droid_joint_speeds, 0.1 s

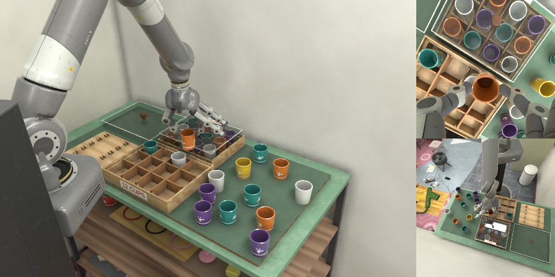R joints 32 32 12 113 -16 33 61, 562 -187 170, 14 0 -99, 7 -100 1, 47, tips 0 -37 176, 30 127 155, 0 34 178, -30 126 155. Torso joints 847. Base. Camera -530 -535 835, 83 21 -52, 22 -98 -5

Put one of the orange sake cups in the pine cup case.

[-0.54, -0.03, -0.01, 0.22, -0.10, -0.26, 0.26, 0.79, 0.000, 0.000, 0.000, 0.000, 0.000, 0.000, 0.000, 0.000, 0.000, 0.000, 0.000, 0.000, 0.000, 0.000, 0.000, 0.00]
